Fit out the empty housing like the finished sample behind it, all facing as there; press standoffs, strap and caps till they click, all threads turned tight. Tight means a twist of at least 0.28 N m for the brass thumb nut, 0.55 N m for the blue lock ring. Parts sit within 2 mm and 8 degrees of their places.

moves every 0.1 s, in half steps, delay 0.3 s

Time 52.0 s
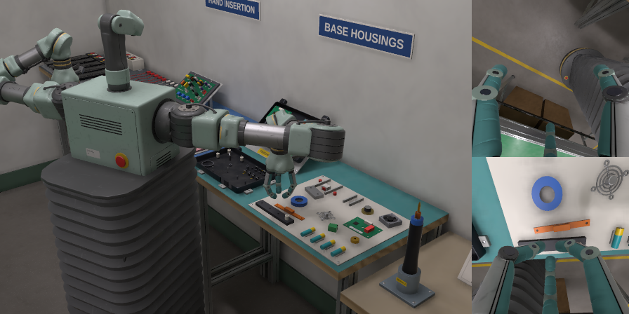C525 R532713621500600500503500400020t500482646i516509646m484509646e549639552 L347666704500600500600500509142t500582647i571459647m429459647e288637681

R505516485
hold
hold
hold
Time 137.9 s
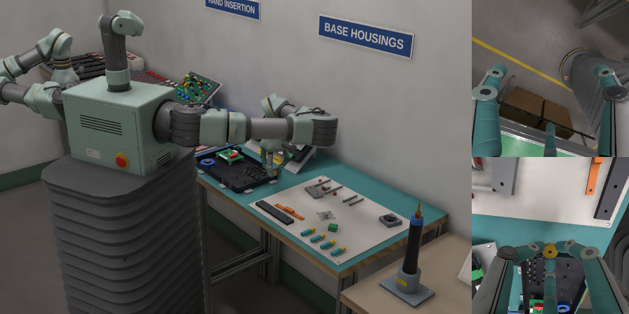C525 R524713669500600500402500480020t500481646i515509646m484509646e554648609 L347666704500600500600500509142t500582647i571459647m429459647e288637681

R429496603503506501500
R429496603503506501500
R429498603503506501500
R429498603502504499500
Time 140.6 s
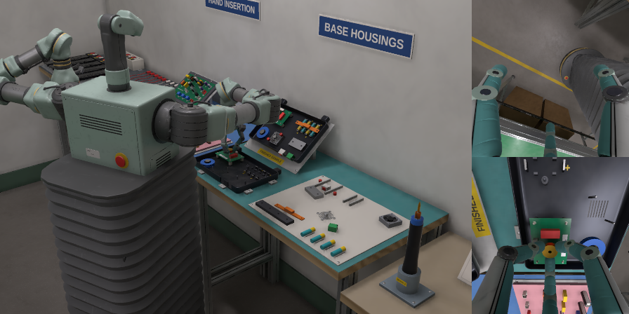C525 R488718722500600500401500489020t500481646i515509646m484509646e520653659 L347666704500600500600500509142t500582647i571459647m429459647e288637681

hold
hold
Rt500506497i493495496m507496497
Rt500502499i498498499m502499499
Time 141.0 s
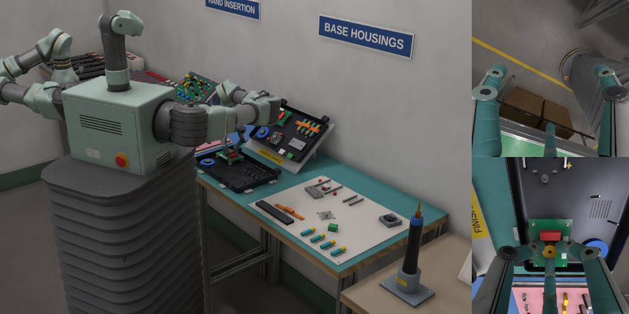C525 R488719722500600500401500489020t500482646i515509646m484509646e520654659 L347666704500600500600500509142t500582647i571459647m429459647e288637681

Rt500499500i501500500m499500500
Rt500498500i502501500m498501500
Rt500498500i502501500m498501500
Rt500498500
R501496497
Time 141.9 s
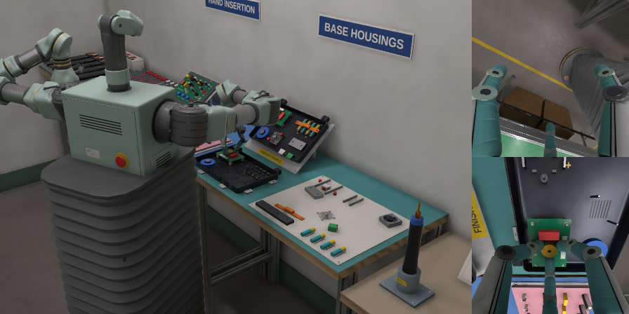C525 R488719722500600500401500489026t500479646i518510646m481510646e520654659 L347666704500600500600500509142t500582647i571459647m429459647e288637681

Ri502501500m499501500
R501492497
hold
hold
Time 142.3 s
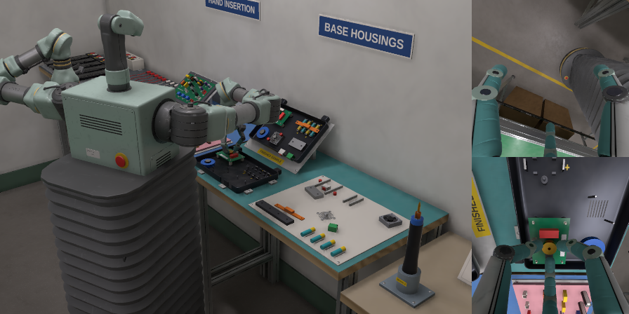C525 R488716722500600500401500489028t500478646i518511646m481510646e520652659 L347666704500600500600500509142t500582647i571459647m429459647e288637681

R502496496500456500500t500503500i497498500m504498500
R503496498500410500500
R503496498500380500500t500503500i497498500m504498500
R502498499500374500500t500503500i496498500m503498500
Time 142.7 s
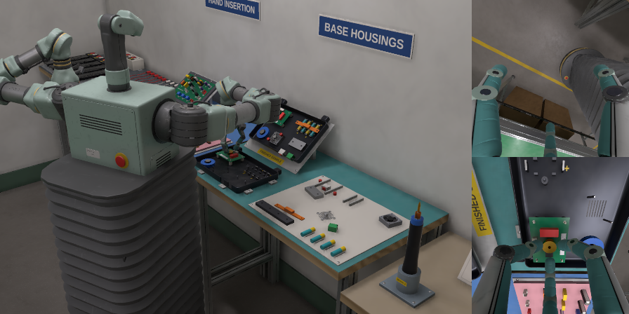C525 R489716722500600500402500482028t500478646i519511646m481511646e521651659 L347666704500600500600500509142t500582647i571459647m429459647e288637681

R501498497500374500500t500499500i499500500m501500500
R501498497500374500500t500507497i490494495m510494495
R500498496500374500500t500502500i499499500m501500500
R501498497500372500500t500505498i493496496m508496496
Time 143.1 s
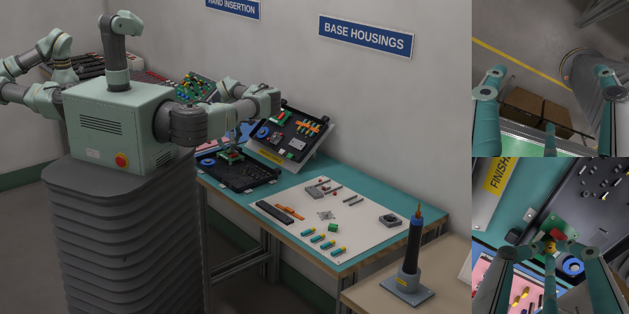C525 R489716722500600500444500417020t500482646i515509646m485508646e521646660 L347666704500600500600500509142t500582647i571459647m429459647e288637681

R501498497500372500500t500512494i484491490m516491490
R501498497500374500500t500500501i499500500m501500500
R501496497500374500500t500504499i495497498m505497498
R501498497500374500500t500494504i508506505m492506505
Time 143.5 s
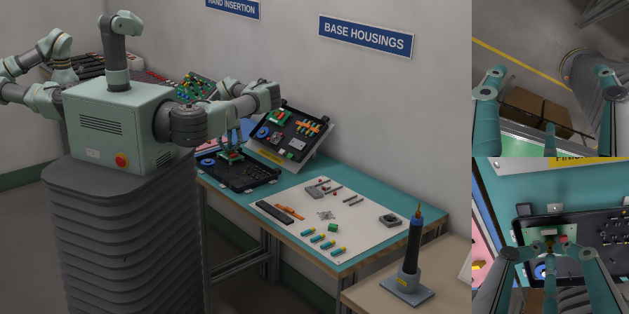C525 R489716722500600500532500405000t500490642i506502641m494502641e521642660 L347666704500600500600500509142t500582647i571459647m429459647e288637681

R501498497500374500500
R500498496500374500500
R501498497500374500500
R501496497500372500500
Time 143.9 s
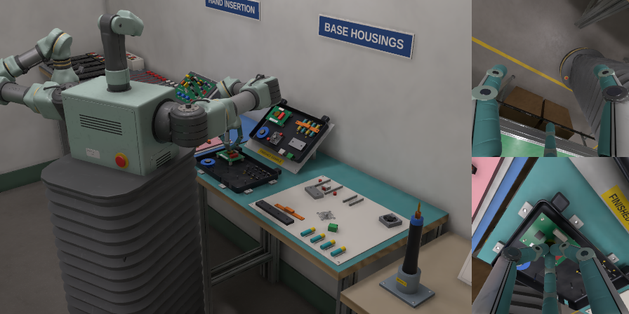C525 R489716722500600500586500449010t500486646i511506645m489506645e520639661 L347666704500600500600500509142t500582647i571459647m429459647e288637681

R501498497500372500500
R501498497500374500500
R501498497500374500500
R501496497500382500500
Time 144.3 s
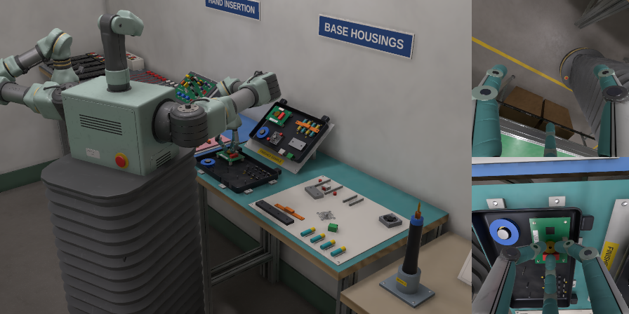C525 R489717722500600500593500537016t500484647i514508646m486508647e519636661 L347666704500600500600500509142t500582647i571459647m429459647e288637681

R501500497500418500500
R501502497
R501506497500490500500
R501508497500500500500
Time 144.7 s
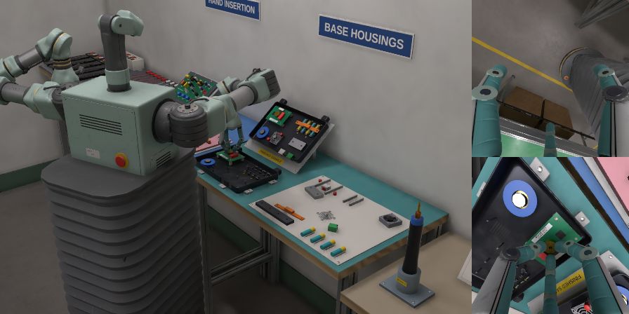C525 R489717722500600500554500584016t500484647i514508646m486508647e519634662 L347666704500600500600500509142t500582647i571459647m429459647e288637681

R501508497500512500500
R501508497500528500500
R500508496500564500500e501522502
R500506496500600500500i500501501
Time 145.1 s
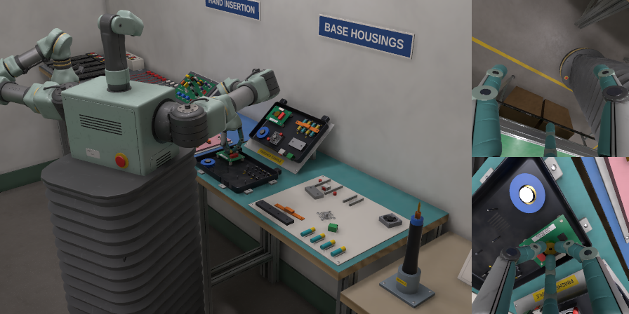C525 R489718722500600500551500586016t500484647i514508646m486508647e518635662 L347666704500600500600500509142t500582647i571459647m429459647e288637681

R500506496500624500500
R501506497500632500500m499499500
R501506495500632500500
R501506495501632502500i501502501
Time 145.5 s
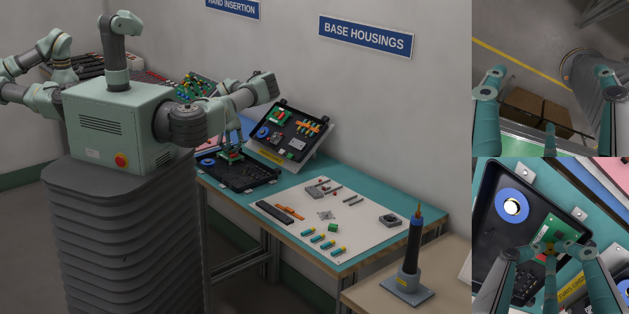C525 R489718722500600500593500538016t500484647i514507646m486509646e519637662 L347666704500600500600500509142t500582647i571459647m429459647e288637681

R501506495501632502500
R501506495499634503500
R500506496498634501500i501502502
R501506497498632501500m499498501
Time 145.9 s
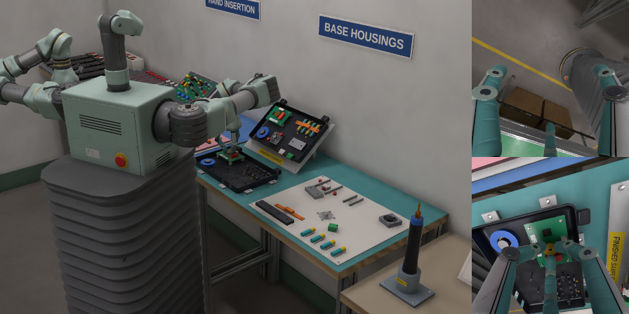C525 R489718722500600501594500466016t500484647i514507646m486509646e520639661 L347666704500600500600500509142t500582647i571459647m429459647e288637681

R501506497500632500500i501503502
R500508496500632500500e501534495
R500508496500632500500
R500508496501632502500m500498500
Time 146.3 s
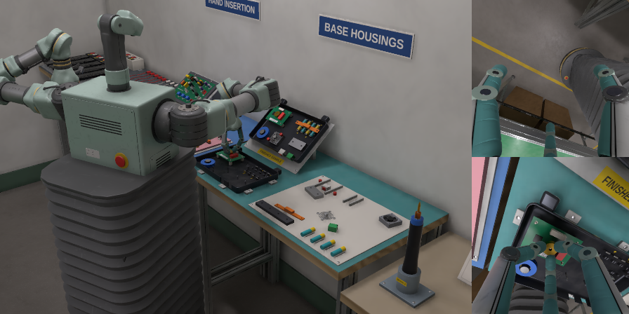C525 R489718722500600500528500404016t500484647i513508647m486509647e520642661 L347666704500600500600500509142t500582647i571459647m429459647e288637681

R501508497501632502500
R501508497500634500500
R501508497500634500500
R501508497500632500500i502503501
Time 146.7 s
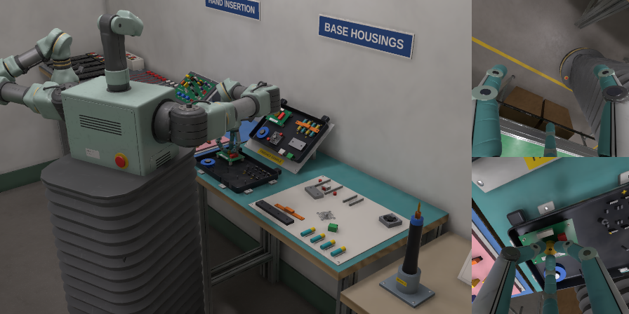C525 R489718722500600500457500410016t500484647i514508647m486508647e521647660 L347666704500600500600500509142t500582647i571459647m429459647e288637681

R502508496501632502500t500501499
R502508496501632502500
R502506496500634500500
R501506495500632500500t500501500m498498501
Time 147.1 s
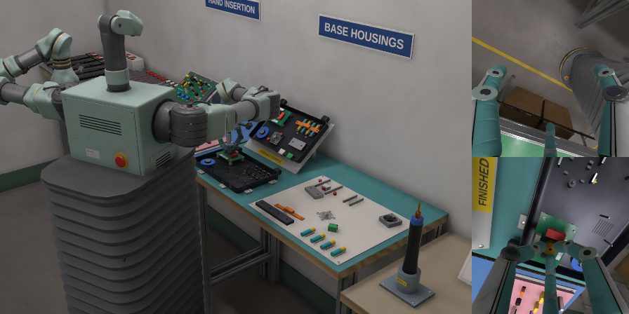C525 R489718722500600500404500472017t500483647i515509647m487508646e520651659 L347666704500600500600500509142t500582647i571459647m429459647e288637681

R501506495500632500500i499500500
R503506493500624500500i499499499e491538496
R501502495498588501500i499498499
R501500495i499498499m498498501
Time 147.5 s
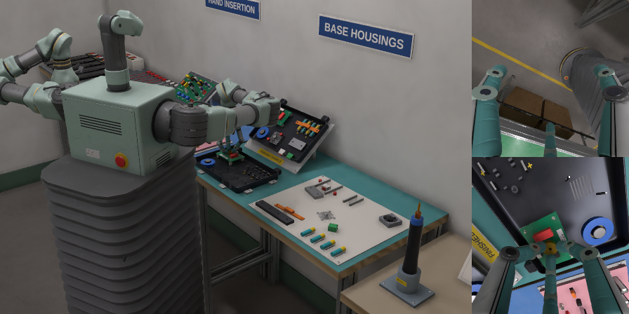C525 R489718722500600501421500561018t500484646i515510648m487508646e520656659 L347666704500600500600500509142t500582647i571459647m429459647e288637681

R501494495m498498501
R501490495m498498501
hold
hold
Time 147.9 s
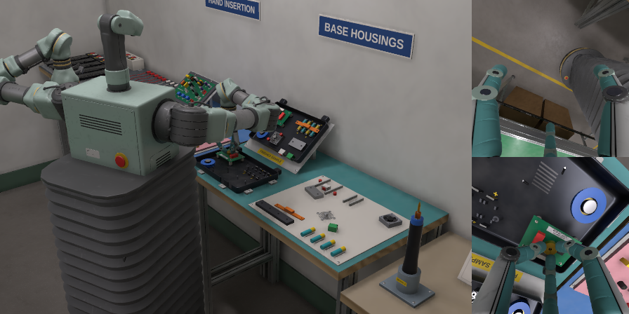C525 R489718722500600500440500580017t500484646i515509647m486508647e519659658 L347666704500600500600500509142t500582647i571459647m429459647e288637681

R501496497m501501499
Rt500499500
hold
R501498497500492500500m501501500
R499496498500454500500
R499496498500408500500
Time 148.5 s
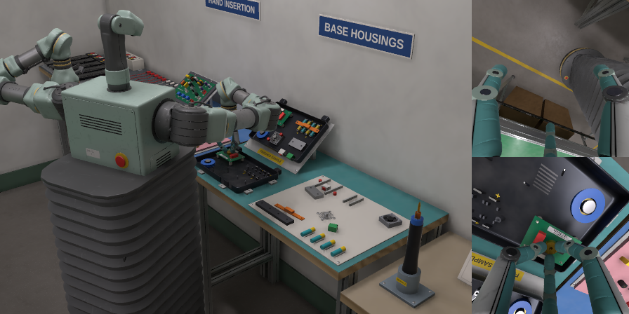C525 R489717722500600500441500581017t500484646i515509647m485507647e520658658 L347666704500600500600500509142t500582647i571459647m429459647e288637681

R500496500502378499500
R502496499500370500500
R501496497500368500500
R501496497500368500500
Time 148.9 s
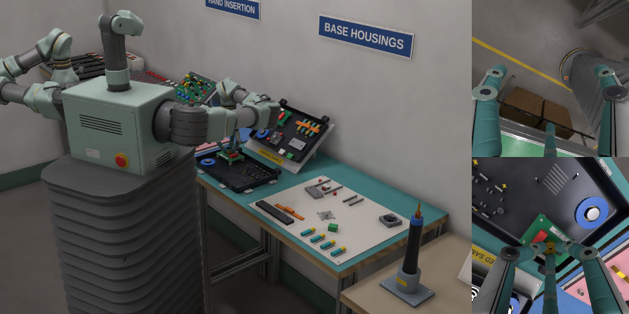C525 R489717722500600500416500554017t500483646i515509647m486508647e520655659 L347666704500600500600500509142t500582647i571459647m429459647e288637681

R501498497500368500500
R501498497500368500500
R501498497500366500500
R501498497500366500500
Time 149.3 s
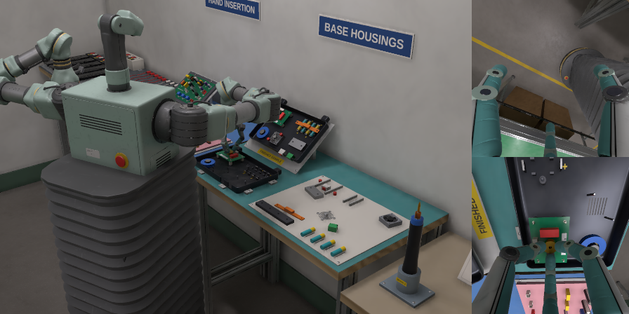C525 R489717722500600500404500472017t500483646i515509647m486508647e521649659 L347666704500600500600500509142t500582647i571459647m429459647e288637681

R501496497500368500500
R501496497500368500500
R501496497500368500500e494486506
R500498496500368500500
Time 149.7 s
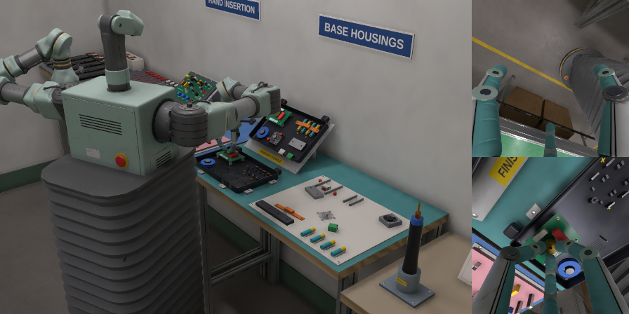C525 R489717722500600500458500409017t500483646i515509647m486508647e520645660 L347666704500600500600500509142t500582647i571459647m429459647e288637681

R501498497500368500500
R499496498500366500500
R501498497500366500500
R501496497500368500500
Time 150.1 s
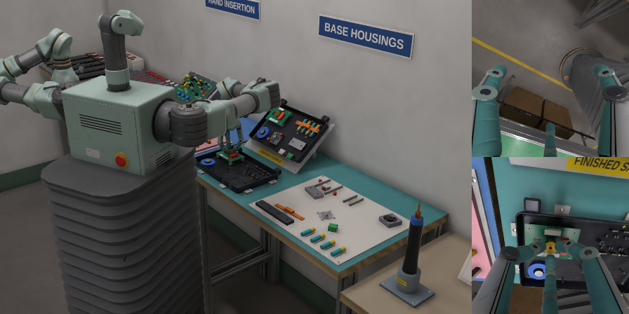C525 R489717722500600500541500409017t500483646i515509647m486508647e520641661 L347666704500600500600500509142t500582647i571459647m429459647e288637681

R501498497500368500500
R501498497500368500500
R501496497500368500500
R501496497500368500500
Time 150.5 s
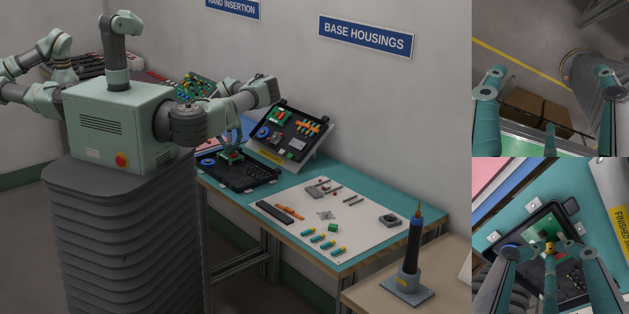C525 R489717722500600500598500481017t500483646i515509647m486508647e519638661 L347666704500600500600500509142t500582647i571459647m429459647e288637681

R500498496500366500500
R501498497500374500500
R501500497500414500500
R501502497500460500500
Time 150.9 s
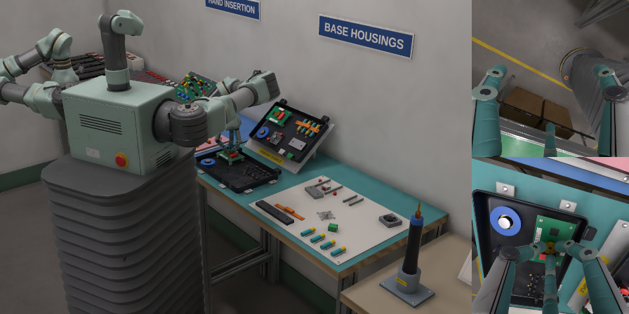C525 R489717722500600500585500553017t500483646i515509647m486508647e518635662 L347666704500600500600500509142t500582647i571459647m429459647e288637681

R501504497
R501506497500502500500
R501508497500512500500
R500508496500528500500
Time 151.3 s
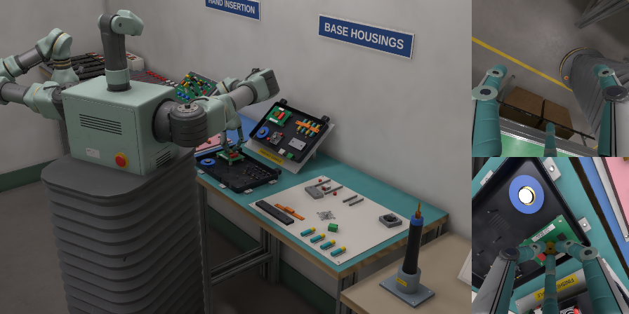C525 R489717722500600500550500587017t500483646i515509647m486508647e518634662 L347666704500600500600500509142t500582647i571459647m429459647e288637681

R500506496501564502500m499500500
R500506496501600502500i499500500e504522500
R500506496501624502500t500501501
R500506496500630500500
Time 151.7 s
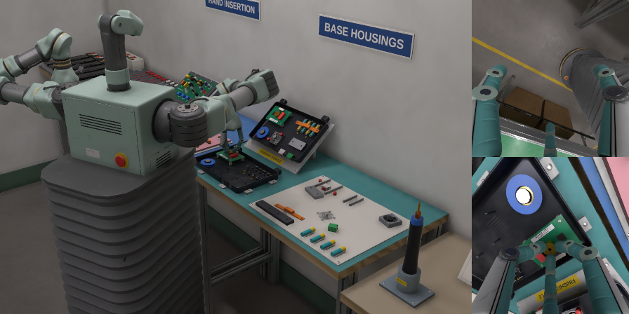C525 R489718722500600500564500577017t500483646i515508647m487509646e518635662 L347666704500600500600500509142t500582647i571459647m429459647e288637681

R500504496500632500500t500502499i497498498m502498499
R501506497500632500500t500504497i493496496m506495497
R501506497501632502500
R501504497501632502500m505495498
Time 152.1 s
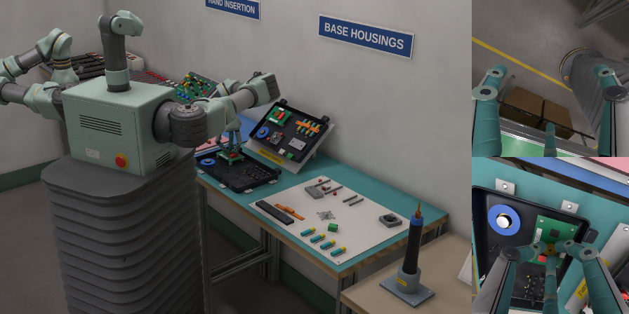C525 R489718722500600500598500518017t500484647i515508647m487509646e519638662 L347666704500600500600500509142t500582647i571459647m429459647e288637681

R500506496501632502500t500503499i494497498m506495497e502530496
R498506497501632502500t500503499i493497497m507494497
R498506497501632502500t500503499i491497496m507494496
R498506497501632502500t500504499i490496496m508493496
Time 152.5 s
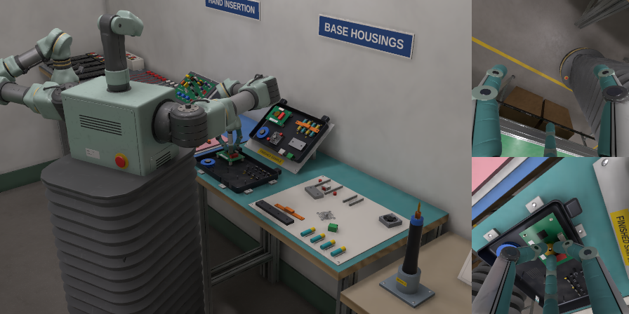C525 R489718722500600500579500439012t500487644i513506645m488509645e520641661 L347666704500600500600500509142t500582647i571459647m429459647e288637681

R499506498500632500500t500505498i489496495m509492495
R499506498498632501500i488495494m510492494
R499506498499632503500
R499506498501632502500t500504498i490496495m508493495
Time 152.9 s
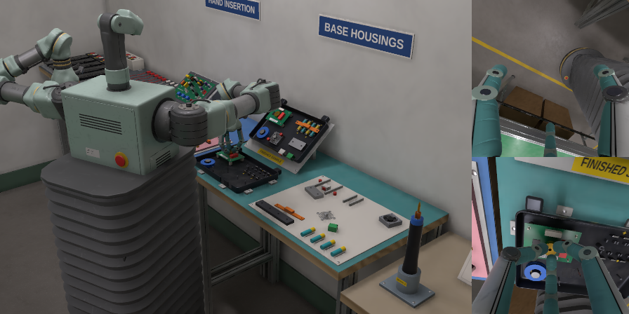C525 R489718722500600500497500400012t500488644i513506645m488509645e520645660 L347666704500600500600500509142t500582647i571459647m429459647e288637681

R499506498501632502500t500503499i491497496m507493496
R499508498500632500500t500502499m506494496
R499508498500632500500i492498497e495538496
R501508497500632500500m505494497
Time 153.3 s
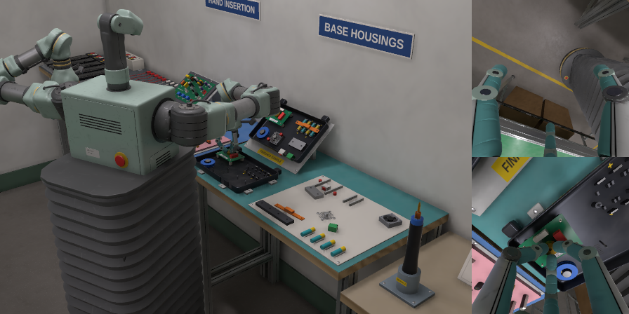C525 R489718722500600500431500428012t500488644i513506645m488509645e520648660 L347666704500600500600500509142t500582647i571459647m429459647e288637681

R502508499501632502500
R502508499501632502500t500503499i491498496m507494496
R502508499501632502500t500504499i490497496
R501506497500624500500
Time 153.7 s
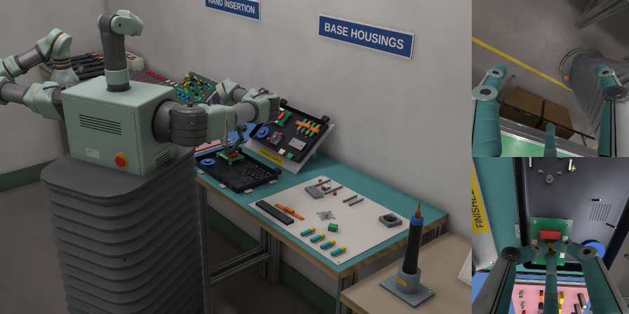C525 R489718722500600500401500514012t500487644i513505645m488509645e520654659 L347666704500600500600500509142t500582647i571459647m429459647e288637681

R502504496500586500500
R502500496500542500500i491498496
R502496496t500502499i493498497m506495497
R502492496t500501500i494499498m504496498
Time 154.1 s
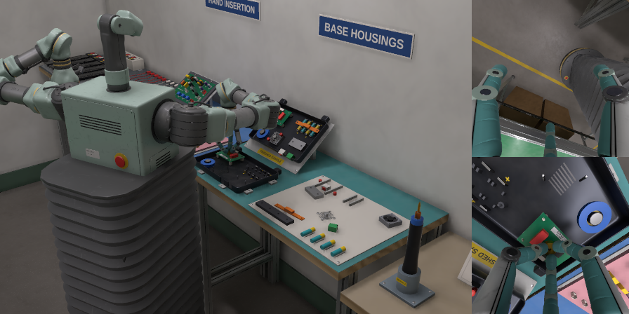C525 R489718722500600500433500574011t500487645i513505645m488509646e519658659 L347666704500600500600500509142t500582647i571459647m429459647e288637681

R502490496t500499500i496500498m503497498
Ri497501499m501498499
Rt500499500i499501499
Rt500497502i504502502m497501502
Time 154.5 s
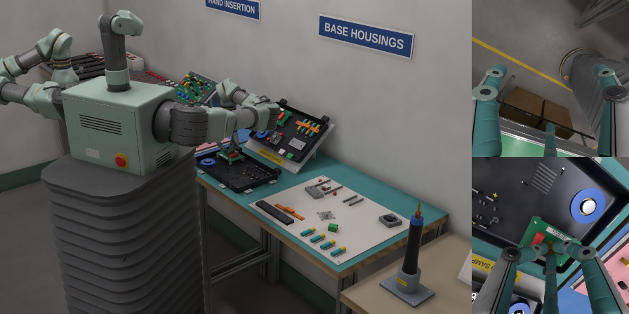C525 R489718722500600499441500581011t500487645i513505646m488508646e519658658 L347666704500600500600500509142t500582647i571459647m429459647e288637681

Ri504502502
R501498497500492500500t500498501
R501498497500454500500
R501496497502408499500
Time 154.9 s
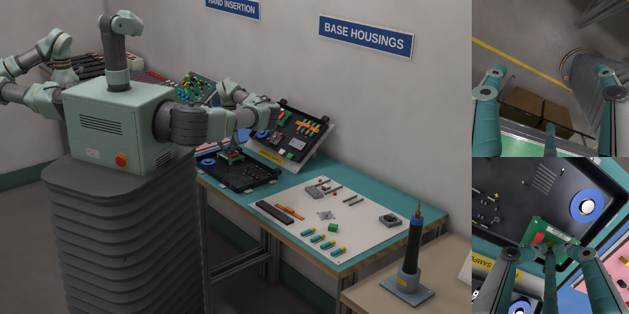C525 R489717722500600500441500581013t500485646i512507645m488507646e520658658 L347666704500600500600500509142t500582647i571459647m429459647e288637681

R502496496500378500500
R501498497500370500500
R501498497500368500500
R501498497500368500500
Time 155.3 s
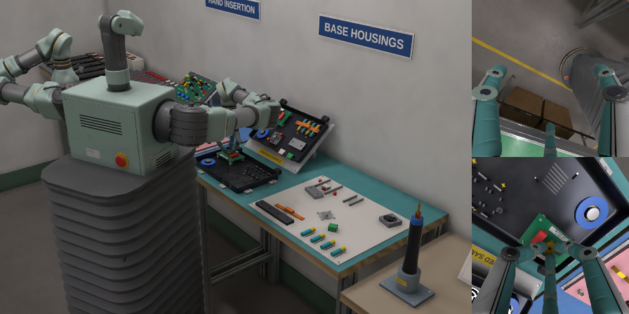C525 R489717722500600500416500554016t500484647i514508646m487508647e520655659 L347666704500600500600500509142t500582647i571459647m429459647e288637681

R501496497500368500500
R501496497500368500500e498484504
R501496497500366500500
R501498497500366500500
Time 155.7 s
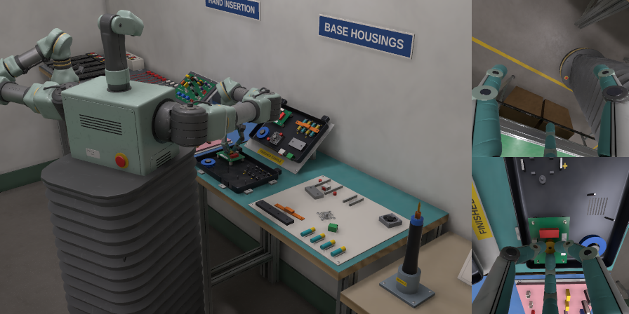C525 R489717722500600500404500472016t500484647i514508646m487508647e521649659 L347666704500600500600500509142t500582647i571459647m429459647e288637681

R501498497502368499500
R501498497502368499500
R501498497500368500500
R501496497499368498500
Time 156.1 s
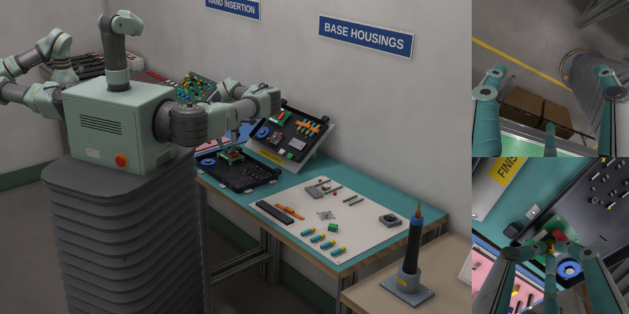C525 R489717722500600500458500409016t500484647i514508646m487508647e521645660 L347666704500600500600500509142t500582647i571459647m429459647e288637681

R501496497499368498500
R501496497500366500500
R500498496500366500500
R501498497500368500500
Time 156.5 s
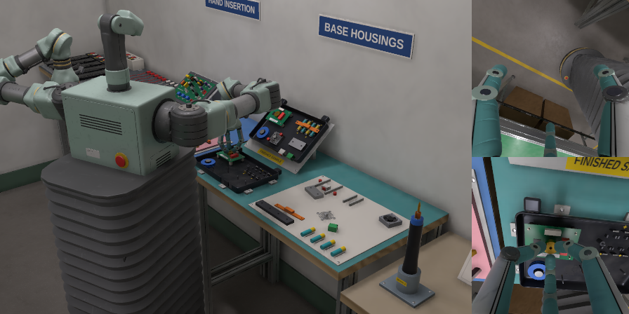C525 R489717722500600500541500409016t500484647i514508646m487508647e520641661 L347666704500600500600500509142t500582647i571459647m429459647e288637681

R501498497500368500500
R501498497500368500500
R501496497500368500500
R501496497500368500500
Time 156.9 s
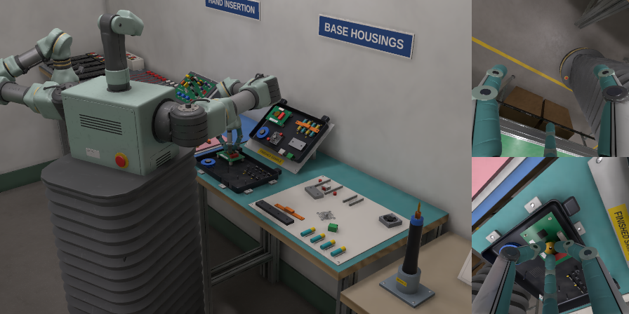C525 R489717722500600500596500471016t500484647i514508646m487508647e519638661 L347666704500600500600500509142t500582647i571459647m429459647e288637681

R501496497500366500500
R501498497500374500500
R501500497500414500500
R500502496500460500500
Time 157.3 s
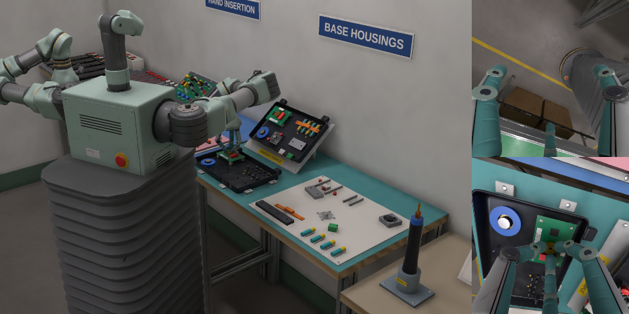C525 R489717722500600500585500553016t500484647i514508646m487508647e519635662 L347666704500600500600500509142t500582647i571459647m429459647e288637681

R501504497
R501508497500502500500
R501508497500512500500
R500510496500528500500
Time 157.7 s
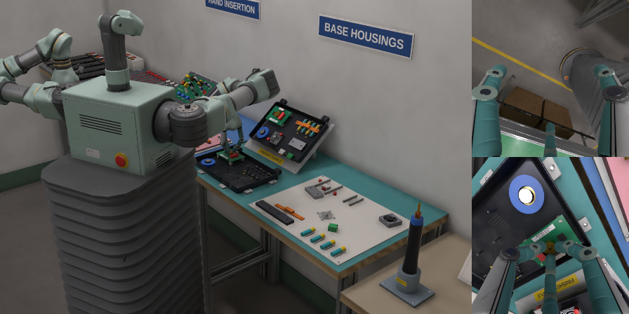C525 R489717722500600500550500587016t500484647i514508646m487508647e518634662 L347666704500600500600500509142t500582647i571459647m429459647e288637681

R498508497500564500500m498501501e501522502
R498508497501600502500m497501501
R498508497501624502500
R500508496499630503500m497501502
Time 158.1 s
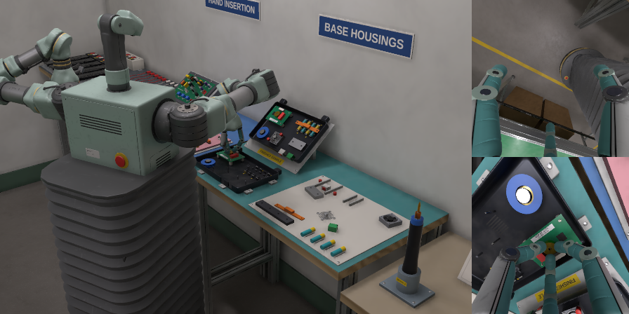C525 R489718722500600500559499581015t500484646i514508646m488508646e518635662 L347666704500600500600500509142t500582647i571459647m429459647e288637681

R500508496499632503500
R501508497501632502500m496500502
R501508497501634502500m496499503
R500508496501632502500
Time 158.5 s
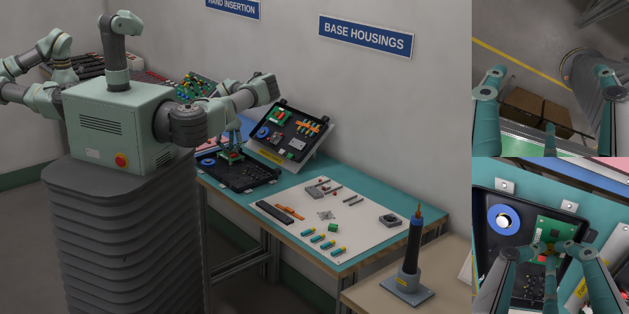C525 R489718722500600500598500518016t500484646i514508646m488509645e519638661 L347666704500600500600500509142t500582647i571459647m429459647e288637681

R500508496501632502500m495498503
R498508497500632500500
R499508498501634502500t500500501m494498503
R499510498501632502500m493498503
